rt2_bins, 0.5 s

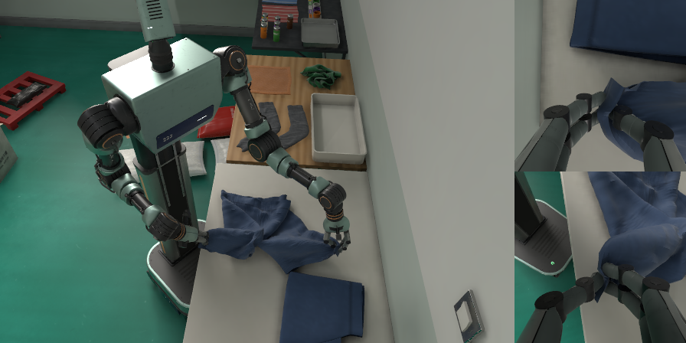R 277 -108 103, 3 51 -86, 77 53 34, 0, tips 0 -3 144, 12 10 146, -12 9 146. L 648 234 103, 33 0 -94, -71 -66 -24, 0, tips 0 12 145, 12 -1 147, -12 0 146. Base. Camera 960 -511 1336, -47 47 -74, 70 71 1

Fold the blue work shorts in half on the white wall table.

0 128 128 134 128 128 128 255 128 128 128 128 128 128 128 128 128 130 135 135 128 126 128 255 128 128 128 128 128 128 128 128 128 128 128 128
